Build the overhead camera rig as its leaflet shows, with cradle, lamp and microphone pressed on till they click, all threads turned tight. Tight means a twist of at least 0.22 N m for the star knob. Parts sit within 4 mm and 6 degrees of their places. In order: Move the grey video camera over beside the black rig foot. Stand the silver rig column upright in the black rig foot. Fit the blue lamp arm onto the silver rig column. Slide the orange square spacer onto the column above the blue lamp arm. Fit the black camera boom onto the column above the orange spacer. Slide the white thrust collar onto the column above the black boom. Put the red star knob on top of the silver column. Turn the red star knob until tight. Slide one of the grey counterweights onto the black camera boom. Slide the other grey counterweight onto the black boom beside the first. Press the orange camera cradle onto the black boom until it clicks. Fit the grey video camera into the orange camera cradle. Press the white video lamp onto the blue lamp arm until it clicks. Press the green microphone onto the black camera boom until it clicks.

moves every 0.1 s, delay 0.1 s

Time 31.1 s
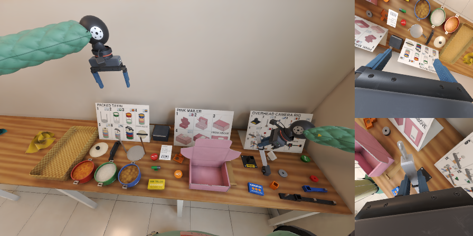C543 R624659363456586526555503583019e696555248 L430577385500600500400500493110e331541307

R512482473508484516500e501496474
R512483470507483517500e500501477 Le503503505
R513485467506481518500
R513487468506481519500
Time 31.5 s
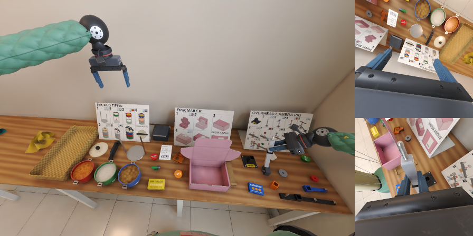C543 R629652351432570521532503595019e697553233 L430577385500600500400500493110e331541307

R512495472505483517500
R508501479503487513500
R504506486502492508500
R502508492501496504500
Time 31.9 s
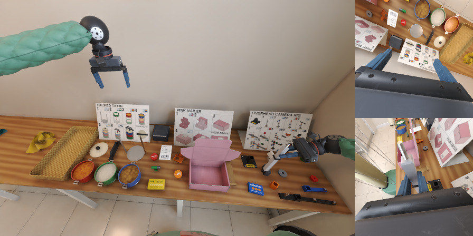C543 R634652341415552508510501600019e696554230 L429577386500600500400500493110e331541308

R501506496500498501500
R499502497
hold
R499499498
